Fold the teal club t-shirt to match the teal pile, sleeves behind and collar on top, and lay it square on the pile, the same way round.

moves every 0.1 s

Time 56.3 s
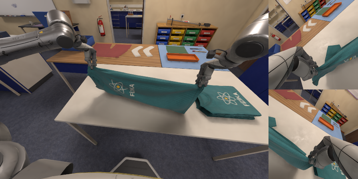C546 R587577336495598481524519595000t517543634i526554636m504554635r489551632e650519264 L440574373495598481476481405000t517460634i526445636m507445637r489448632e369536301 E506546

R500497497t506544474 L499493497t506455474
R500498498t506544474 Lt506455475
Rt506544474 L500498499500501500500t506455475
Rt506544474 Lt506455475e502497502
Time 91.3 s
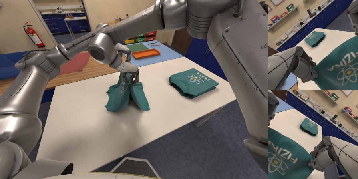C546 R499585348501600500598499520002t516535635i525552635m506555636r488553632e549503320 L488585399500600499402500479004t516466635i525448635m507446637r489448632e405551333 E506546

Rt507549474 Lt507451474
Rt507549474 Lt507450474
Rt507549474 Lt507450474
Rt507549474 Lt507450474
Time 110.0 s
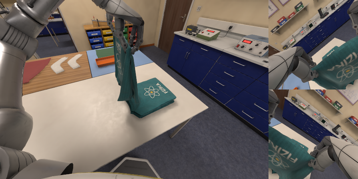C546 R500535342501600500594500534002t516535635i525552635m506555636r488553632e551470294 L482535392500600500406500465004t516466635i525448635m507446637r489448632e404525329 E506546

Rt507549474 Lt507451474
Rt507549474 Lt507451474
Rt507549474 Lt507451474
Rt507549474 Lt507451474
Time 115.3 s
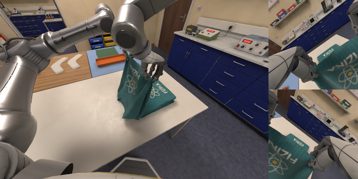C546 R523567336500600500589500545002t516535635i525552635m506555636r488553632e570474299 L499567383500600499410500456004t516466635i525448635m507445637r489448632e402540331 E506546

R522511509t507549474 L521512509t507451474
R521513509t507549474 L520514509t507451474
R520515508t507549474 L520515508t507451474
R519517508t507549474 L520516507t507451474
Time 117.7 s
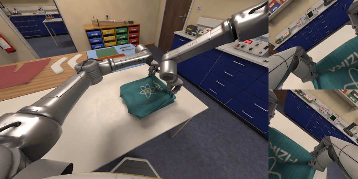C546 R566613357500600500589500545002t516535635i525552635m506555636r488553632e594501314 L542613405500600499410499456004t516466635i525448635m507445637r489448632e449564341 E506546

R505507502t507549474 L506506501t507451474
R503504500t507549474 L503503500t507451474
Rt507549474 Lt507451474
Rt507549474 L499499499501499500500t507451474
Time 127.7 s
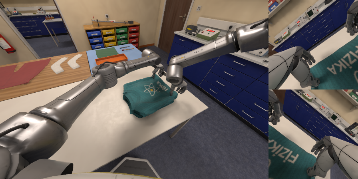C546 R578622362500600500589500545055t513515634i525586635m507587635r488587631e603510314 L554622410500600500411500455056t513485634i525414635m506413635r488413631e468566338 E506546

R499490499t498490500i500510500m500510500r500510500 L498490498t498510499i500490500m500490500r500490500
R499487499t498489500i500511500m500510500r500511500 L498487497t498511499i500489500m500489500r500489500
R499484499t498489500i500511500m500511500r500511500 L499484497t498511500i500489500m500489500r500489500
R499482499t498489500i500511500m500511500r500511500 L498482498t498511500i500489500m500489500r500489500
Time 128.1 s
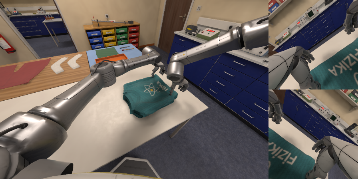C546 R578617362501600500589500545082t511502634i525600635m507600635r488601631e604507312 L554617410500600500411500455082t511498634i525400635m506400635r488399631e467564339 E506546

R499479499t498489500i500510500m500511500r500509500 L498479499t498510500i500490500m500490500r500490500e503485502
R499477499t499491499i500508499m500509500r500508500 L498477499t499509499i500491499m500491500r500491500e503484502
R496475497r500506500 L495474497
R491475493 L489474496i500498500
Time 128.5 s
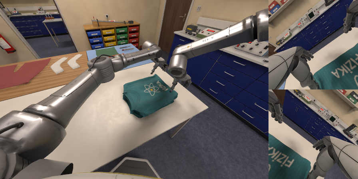C546 R577607362500600500589500545104t509490633i525611635m507612636r488612631e605501308 L554608410500600500411500455104t509510633i525388635m507388635r488388632e465558340 E506546

R486475490i500501500 L483474495
R484475487 L479475494
R481475485e491485495 L476476494
R480475484e489484495 L474475494
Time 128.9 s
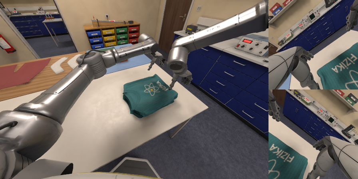C546 R571597357501600500589499545104t509490633i525612635m507612636r488613631e604495304 L546597408500600501411501455104t509511633i525387635m507387635r488387632e454554342 E506546

R478476482 L472475493
R476476481 L470475492
R474476480 L468476492
R474475479 L466475492
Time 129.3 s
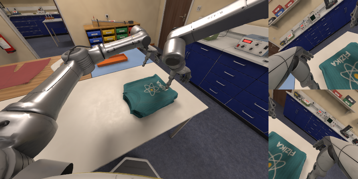C546 R562587350501600500589499545104t509490633i525612635m507612636r488613631e599488302 L534587405500600501411501455104t509511633i525387635m507387635r488387632e441550342 E506546

R473475478 L465475492499500501500
R472476477 L464475492
R472477478 L465476492e471487494
R473479479 L467479492
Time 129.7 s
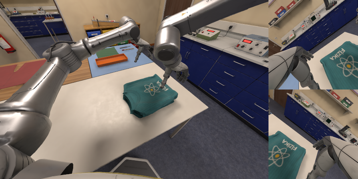C546 R550577341501600501589499545104t509490633i525612635m507612636r488613631e593481299 L519577402500600501411500455104t509511633i525387635m507387635r488387632e427545340 E506546

R477482481e483488496 L471481493
R481484484 L476484494
R485488487 L481488495
R489491490 L486491496
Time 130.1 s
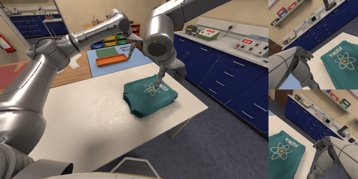C546 R543571335501600500589499545104t509490633i525612635m507612636r488613631e588476297 L509571401500600501411500455104t509511633i525387635m507387635r488387632e418542338 E506546

R493494494 L491494498
hold
L500499498
hold
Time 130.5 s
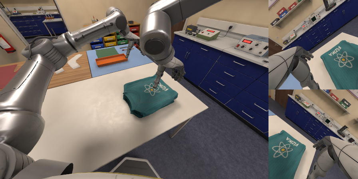C546 R540569333501600500589499545104t509490633i525612635m507612636r488613631e586475296 L506569400500600500411500455104t509511633i525387635m507387635r488387632e416541337 E506546

hold
hold
R500499498
L501499499
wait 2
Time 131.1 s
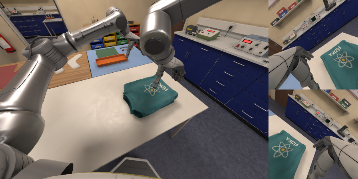C546 R540569333501600500589499545104t509490633i525612635m507612636r488613631e586475296 L506569400500600500411500455104t509511633i525387635m507387635r488387632e417541337 E506546

R501500498t500503501i500499501r500499500
R501504496500501500500t501506501i500494501m500496500r500496500 L499503499
R500509494501502501500t501509501i500491501m500493500r500493500 L498509501500499499500
R500515491501503501500t502510500i500491500m500490500r500490500 L496516503500498499500
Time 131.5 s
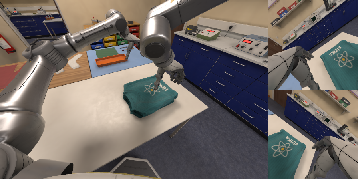C546 R540572331500600501590500543091t510497634i525603637m507607636r488608631e586476297 L506572401500600500411500454104t509511633i525387635m507387635r488387632e416542337 E506546

R500520488500503500500t501509500m500490500r500489500 L494521504500497500500
R501524486500503500500t500503500i500499499m500495500r500495500 L493524504500497500500
R501526486500503500500t500502500i500498500m500496500r500496500 L493525504501497500500
R501526487500503500500t500502500i500501500m500499500e488510514 L493526503501497500500
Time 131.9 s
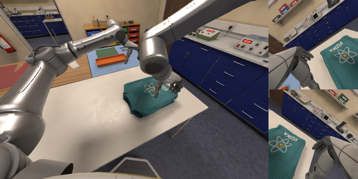C546 R540581327500600501592500540081t511503634i525600636m507600636r488600631e583479302 L503581402500600500413500451104t509511633i525387635m507387635r488387632e414548337 E506546

R500526487500503500500t500513500i500495501m500497500e487511514 L493527503500497500500
R500527488500503500500t500501500i500499500m500499500e488514515 L494527503500497500500
R501527489499503500500t500504500i500498500m500498500e488516516 L495528503
R501527491499503500500t499494500i500500499m500500499 L496527502500498500500
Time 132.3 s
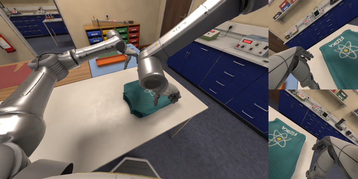C546 R540594322500600500594500535073t512509634i525598636m507597635r488598631e577484307 L500595405500600500415500447104t509511633i525387635m507387635r488387632e412554336 E506546

R501527492500502500500m500500499 L497527501500498500500
R500528493500502500500m500501500 L498527501
R500528494 L498527500501499500500e501514499
R500528496500501501500 L499528500e501512499
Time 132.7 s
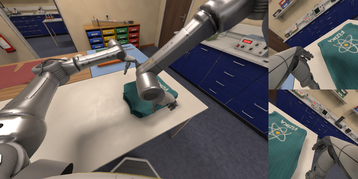C546 R540605319500600500594500533077t511505634i525597635m507598635r488598631e571492314 L499605405500600500416500446104t509511633i525387635m507387635r488387632e411561335 E506546

R501528497 L499527499e502514499
R501528497501501500500 L499527499500499500500
R500528497 L499528499
R500529497500501500500 L500528499
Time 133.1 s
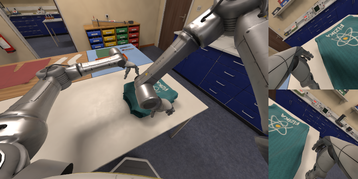C546 R540619318500600500595500532077t511505634i525597635m507598635r488598631e566502320 L498619406500600500417500445104t509511633i525387635m507387635r488387632e411567334 E506546

R500528498e490524512 L500527499
R500526500e490522510 L501525498
R500524501 L501523496
R500519501 L502518495
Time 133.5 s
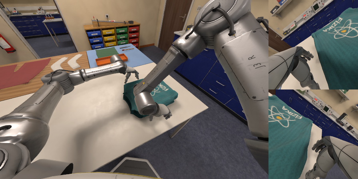C546 R540630319500600500595500531077t511505634i525597635m507598635r488598631e562512325 L498630405500600500417500445104t509511633i525387635m507387635r488387632e412573332 E506546

R499512501 L502512496
R500505500
R501501499 L501500498
L501499498
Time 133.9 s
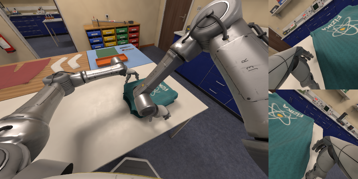C546 R540633319500600500595500531077t511505634i525597635m507598635r488598631e561515326 L499632404500600500417500445104t509511633i525387635m507387635r488387632e412575332 E506546

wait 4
R501499499
hold
hold
R501500499
R501500500 L501499498
R500500501 L501499497
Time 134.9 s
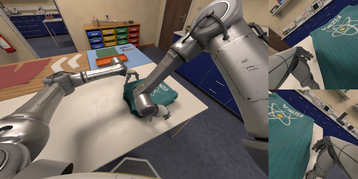C546 R540633320500600500595500531077t511505634i525597635m507598635r488598631e561515326 L499632404500600500417500445104t509511633i525387635m507387635r488387632e412575332 E506546

R499499502 L502499496
R498499503 L502499495
R498499505 L503499494
R498500505 L503499494
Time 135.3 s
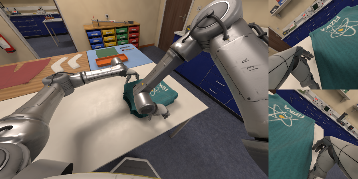C546 R539633321500600500595500531077t511505634i525597635m507598635r488598631e561515326 L500632403500600500417501445104t509511633i525387635m507387635r488387632e412576332 E506546

R498499504 L503499494
R498499504 L503499494
R498499504 L503499494
R498500504 L502499494
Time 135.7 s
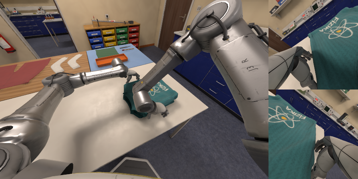C546 R538633324500600500595500531077t511505634i525597635m507598635r488598631e561515326 L501632400500600500417500445104t509511633i525387635m507387635r488387632e411576331 E506546

R498500504 L502499494
R498499504 L503498494
R498499504 L503498494
R498499505i500499500m500499500r500499500 L503499494
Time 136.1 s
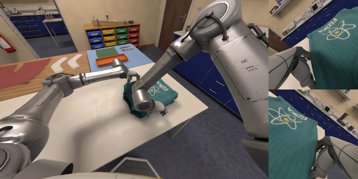C546 R537633326500600500595500531077t511505634i525597635m507598635r488598631e561515326 L502632398500600500417501445104t509511633i525387635m507387635r488387632e410577331 E506546

R498500504t500505500i500496500m500498500r500495500 L503499494
R498500504t500511500i500492500m500496500r500494500 L503499494
R499499503t500512500i500492500m500496500 L502499495
R499499503t500508500m500496500r500495500 L502499496
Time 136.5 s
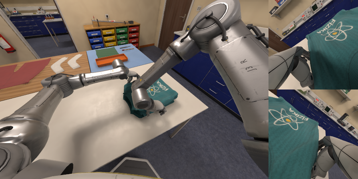C546 R536633328500600500595500531063t512513635i525589635m507594635r488592631e561516326 L502632397500600500417501445104t509510633i525388635m507387635r488387632e410577331 E506546

R499499503t500505499i500497500m500495500r500494500 L502499496
R501499499t500502499i500498500m500495500r500493500 L501499499
Ri500497500m500495500r500494500
R501499499t500502500i500496500m500496500r500495500
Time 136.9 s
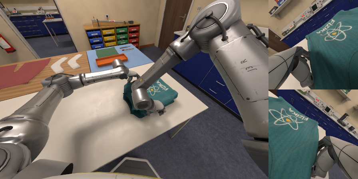C546 R536633328500600500595500532056t513516634i525587635m506589635r488585631e561516326 L502632397500600500416500445104t509510633i525388635m507387635r488387632e410577331 E506546

Rt500503500i500496500m500496500r500496500
Rt500504500i500497500m500497500r500496500
Rt500504500i500497500m500497500r500497500
Rt500503500i500497500m500497500r500497500
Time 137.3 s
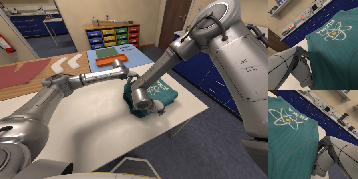C546 R536633328500600500595500531047t513520634i525582635m506584635r488580631e561516326 L502632397500600500417500445104t509510633i525388635m507387635r488387632e410577331 E506546

Rt500502500i500497500m500497500r500497500 Lt500499500
Rm500497500r500497500
Ri500498500r500497500
Rm500498500r500497500
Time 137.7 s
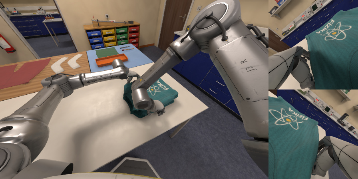C546 R536633328500600500595500531043t514521634i525579635m506581635r489576631e561516326 L502632397500600500417500445104t509510633i525388635m507387635r488387632e410577331 E506546

hold
R501499498i500499500 L501499499
R503499495t500501500m500499500r500499500 L499499503i501500500
R504499490 L497498507
R506498486i500499500r500499500 L495497512
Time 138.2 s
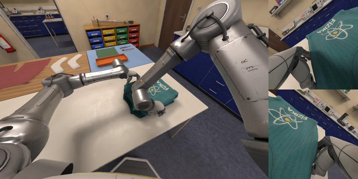C546 R537633326500600500595500531041t514521634i524578635m506579635r489574631e561515326 L502632398500600500417500445104t509510633i525388635m507387635r488387632e411577331 E506546

R508495483m500499500 L494495515i499500500
R509489484t500499500i500503500m500502500r500508500 L495488514
R508482486t499496500i500506500m500506500r500511500 L496481511
R506476489500499500500t499492500i500509500m500509500r500513500 L497475508500500501500
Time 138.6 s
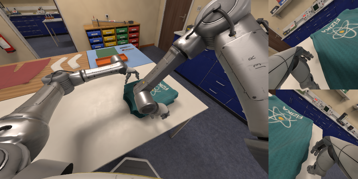C546 R540628320500600500595500531044t514520634i524581635m506581635r489580631e563511324 L499628405501600500417500445104t509510633i525388635m507387635r488387632e412573332 E506546

R505472492t498490500i500510500m500510500r500512500 L499472505
R504471496500499499500t498489500i500511500m500510500r500511500 L501471502
R502472499499498499500t498490500i500510500m500510500r500510500 L502472500500501500500
R501473501499498500500i500507500e511478488 L502473499
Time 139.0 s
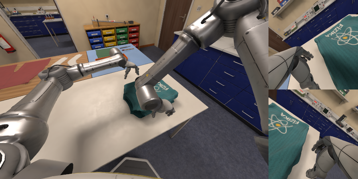C546 R541617318500600500594500533070t512508634i525594636m506594635r488595631e568501320 L499616406500600500416500445104t509510633i525388635m507387635r488387632e412567334 E506546

R502473501500498500500e511477487 L502472499500501500500
R502472500500498500500 L503472499500502500500
R502472501500498500500 L503472499
R502472501500498500500 L502472499500502500500
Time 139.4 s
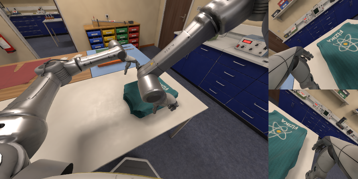C546 R542605319500600500593500536077t511504634i525597636m506597635r488598631e573492314 L500605407500600500415500447104t509510633i525388635m507387635r488387632e413561335 E506546

R502473501500498500500 L502472499500502500500
R502473502500498500500 L502472499500502500500
R502473502500498500500 L503472499e505483503
R501473503500498500500e512485484 L503473498500501500500
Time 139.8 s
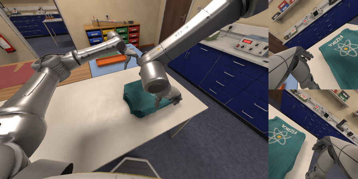C546 R542593320500600500592500539077t511504634i525597636m506597635r488598631e579484307 L500593407500600500414500449104t509510633i525388635m507387635r488387632e413554336 E506546

R501473504500498500500e511485485 L504472497500502500500
R501473505500498500500 L504472497500502500500
R501474506500498500500 L505473497500502500500
R501474507 L505473497
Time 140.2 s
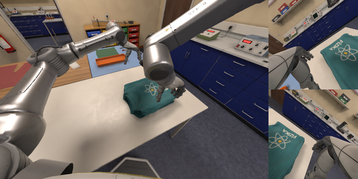C546 R543582323500600500591500542077t511504634i525597636m506597635r488598631e584478300 L502582406500600500412500452104t509510633i525388635m507387635r488387632e415548337 E506546

R501474507500498500500 L505474496500502500500
R501476507 L504476495
R500479507501499500500 L504478495500501500500
R500484505501499500500 L503483497500501500500
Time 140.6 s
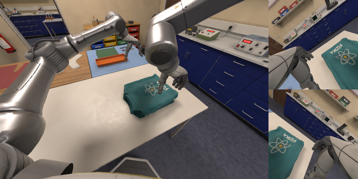C546 R543572326500600500590500544077t511504634i525597636m506597635r488598631e588475295 L503572405500600500411500454104t509510633i525388635m507387635r488387632e417543338 E506546

R500489503 L503489498
Re500498498 L501495498
R500498499 L500497498
hold
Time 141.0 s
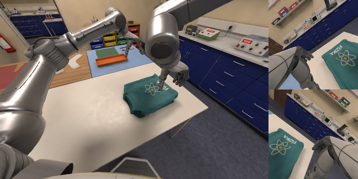C546 R543569327500600500590500544077t511504634i525597636m506597635r488598631e589474294 L504570404500600500411500454104t509510633i525388635m507387635r488387632e417542338 E506546

hold
R501500499
hold
hold
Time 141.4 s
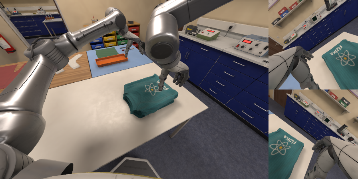C546 R543569327500600500590500544077t511504634i525597636m506597635r488598631e589474294 L504569404500600500411500454104t509510633i525388635m507387635r488387632e417542338 E506546

hold
hold
hold
hold
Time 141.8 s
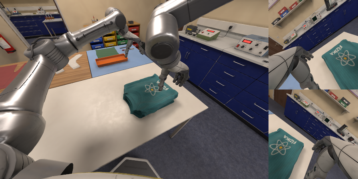C546 R543569327500600500590500544077t511504634i525597636m506597635r488598631e589474294 L504569404500600500411500454104t509510633i525388635m507387635r488387632e417542338 E506546

hold
hold
hold
hold
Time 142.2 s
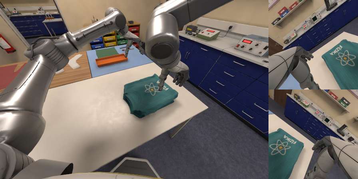C546 R543569327500600500590500544077t511504634i525597636m506597635r488598631e589474294 L504569404500600500411500454104t509510633i525388635m507387635r488387632e417542338 E506546

done
